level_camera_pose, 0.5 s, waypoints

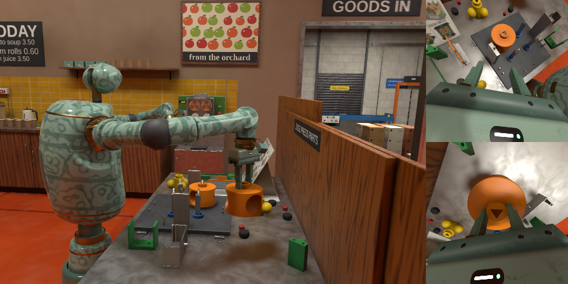R 106 306 976, 0 100 -2, -70 -1 -72, 41. L -161 271 1529, 42 75 -51, -77 0 -64, 58. Base. Camera 1418, 0 17 99, 100 -2 0
R527577494500600498430499428041 L460568632542575449423500436058 B500500500

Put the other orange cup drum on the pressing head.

R511566519500600499466499406001
